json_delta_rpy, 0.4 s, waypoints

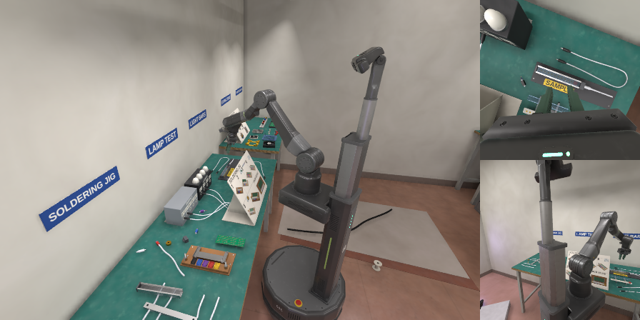R 722 -1 971, 17 21 -96, 82 -57 3, 29. Base. Camera -454 1100 1666, 62 -65 -43, -73 -69 -1

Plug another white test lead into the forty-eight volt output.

{"arm": {"position": {"x": 29.0, "y": 27.5, "z": -60.0}, "rotation": {"roll": -0.7, "pitch": 1.9, "yaw": 28.9}}, "base": {"forward": -0.1, "left": 0.3, "turn_left": 0.0}}
